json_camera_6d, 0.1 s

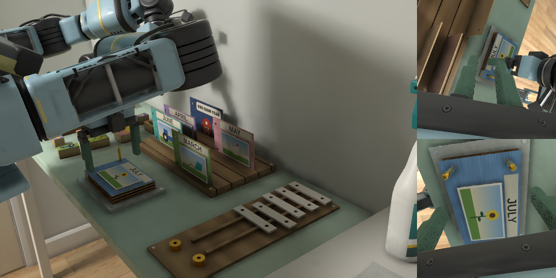R -215 43 1020, 5 92 40, 75 -30 60, 110. L -111 -150 1085, 10 95 -29, -64 -16 -75, 24. Base. Camera 1278, -5 -92 -39
{"right": {"position": [-0.215, 0.043, 1.020], "rotation": [-0.665, -0.270, 0.696, 0.745, -0.298, 0.597], "gripper": 0.110}, "left": {"position": [-0.111, -0.150, 1.085], "rotation": [0.761, -0.259, -0.595, -0.641, -0.157, -0.751], "gripper": 0.024}, "base": [0.000, 0.000, 0.000]}

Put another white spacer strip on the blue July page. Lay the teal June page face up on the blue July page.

{"right": {"position": [-0.188, 0.049, 0.991], "rotation": [-0.774, -0.221, 0.594, 0.632, -0.336, 0.698], "gripper": 0.110}, "left": {"position": [-0.110, -0.148, 1.085], "rotation": [0.757, -0.257, -0.601, -0.645, -0.141, -0.751], "gripper": 0.024}, "base": [0.000, 0.000, 0.000]}
